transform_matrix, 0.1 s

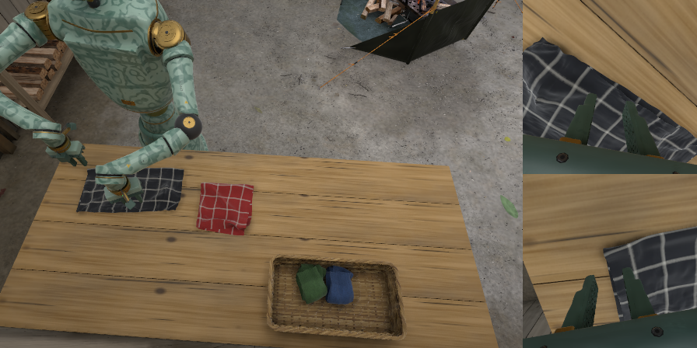R 445 -105 866, 1 0 -100, -24 97 0, 31. L 559 185 880, 0 0 -100, 57 -82 0, 33. Base. Camera 890 724 1900, -47 -9 -88, -21 98 1
right matrix: -0.970 -0.245 0.008 0.445 -0.245 0.970 -0.002 -0.105 -0.007 -0.004 -1.000 0.866; gripper: 0.031
left matrix: 0.821 0.571 -0.002 0.559 0.571 -0.821 -0.003 0.185 -0.003 0.002 -1.000 0.880; gripper: 0.033
base: 0.000 0.000 0.000

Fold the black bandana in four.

right matrix: -0.959 -0.282 0.006 0.449 -0.282 0.959 -0.003 -0.086 -0.005 -0.004 -1.000 0.865
base: 0.000 0.000 -0.035
